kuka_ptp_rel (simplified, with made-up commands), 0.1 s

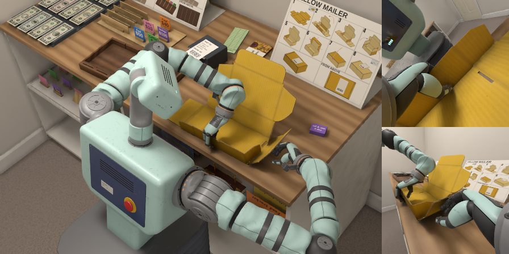R joints 24 79 -23 118 136 -39 -1, 438 -198 882, -20 68 -70, 84 49 23, 17, tips 13 25 105, 18 56 105, 3 54 105. L joints 103 34 -99 87 -76 99 30, 402 45 815, -7 0 -100, 100 0 -7, 0, tips 14 -37 102, 18 -46 104, 3 -46 104. Torso joints 168. Base. Camera -508 -832 2230, 47 50 -72, 67 -74 -8

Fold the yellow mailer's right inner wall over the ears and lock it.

R: PTP_REL {A1 0.90, A2 -1.85, A3 0.70, A4 -1.12, A5 1.40, A6 -3.33, A7 -2.76}
R: GRIP(21.1)
R: SET_index({index_x 0.0, index_y 1.3, index_z -0.2})
